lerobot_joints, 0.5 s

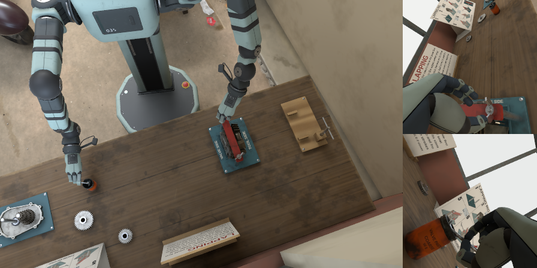R joints 101 -1 -11 98 -17 77 -20, 606 -244 66, 70 -15 -70, 72 21 67, 0, tips 15 30 90, 16 43 92, 6 38 52, -9 36 46. L joints 152 28 -27 119 -26 -11 -67, 440 326 180, 0 1 -100, -80 60 1, 25, tips 12 -20 104, 20 -59 105, 5 -58 105, -9 -34 55. Torso joints 806. Base. Camera 879 213 1335, -31 2 -95, 12 99 -2
{"right_j1.pos": 100.9, "right_j2.pos": -0.7, "right_j3.pos": -11.3, "right_j4.pos": 97.5, "right_j5.pos": -16.9, "right_j6.pos": 77.4, "right_j7.pos": -20.5, "right_grip.pos": 0, "right_thumb_x.pos": 14.9, "right_thumb_y.pos": 30.4, "right_thumb_z.pos": 90.1, "right_index_x.pos": 15.9, "right_index_y.pos": 43.3, "right_index_z.pos": 91.5, "right_middle_x.pos": 5.6, "right_middle_y.pos": 38.1, "right_middle_z.pos": 52.3, "right_ring_x.pos": -9.1, "right_ring_y.pos": 36.0, "right_ring_z.pos": 46.3, "left_j1.pos": 152.4, "left_j2.pos": 28.2, "left_j3.pos": -26.9, "left_j4.pos": 119.0, "left_j5.pos": -26.1, "left_j6.pos": -10.9, "left_j7.pos": -67.2, "left_grip.pos": 32, "left_thumb_x.pos": 12.4, "left_thumb_y.pos": -20.2, "left_thumb_z.pos": 104.3, "left_index_x.pos": 20.0, "left_index_y.pos": -58.5, "left_index_z.pos": 105.3, "left_middle_x.pos": 4.9, "left_middle_y.pos": -57.9, "left_middle_z.pos": 104.9, "left_ring_x.pos": -8.7, "left_ring_y.pos": -33.9, "left_ring_z.pos": 55.1, "t1.pos": 806.2, "forward.pos": 0.0, "left.pos": 0.0, "turn_left.pos": 0.0}

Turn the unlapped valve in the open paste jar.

{"right_j1.pos": 92.2, "right_j2.pos": -7.0, "right_j3.pos": -21.8, "right_j4.pos": 91.8, "right_j5.pos": -20.4, "right_j6.pos": 91.2, "right_j7.pos": -16.2, "right_grip.pos": 0, "right_thumb_x.pos": 15.7, "right_thumb_y.pos": 34.8, "right_thumb_z.pos": 88.1, "right_index_x.pos": 16.7, "right_index_y.pos": 39.6, "right_index_z.pos": 88.6, "right_middle_x.pos": 5.5, "right_middle_y.pos": 38.2, "right_middle_z.pos": 52.3, "right_ring_x.pos": -9.1, "right_ring_y.pos": 36.0, "right_ring_z.pos": 46.3, "left_j1.pos": 152.4, "left_j2.pos": 28.3, "left_j3.pos": -26.9, "left_j4.pos": 119.0, "left_j5.pos": -26.1, "left_j6.pos": -10.9, "left_j7.pos": -67.2, "left_grip.pos": 31, "left_thumb_x.pos": 12.3, "left_thumb_y.pos": -20.2, "left_thumb_z.pos": 104.3, "left_index_x.pos": 19.9, "left_index_y.pos": -58.6, "left_index_z.pos": 105.2, "left_middle_x.pos": 5.1, "left_middle_y.pos": -58.3, "left_middle_z.pos": 104.9, "left_ring_x.pos": -8.7, "left_ring_y.pos": -33.9, "left_ring_z.pos": 55.3, "t1.pos": 806.3, "forward.pos": 0.0, "left.pos": -0.1, "turn_left.pos": 0.0}
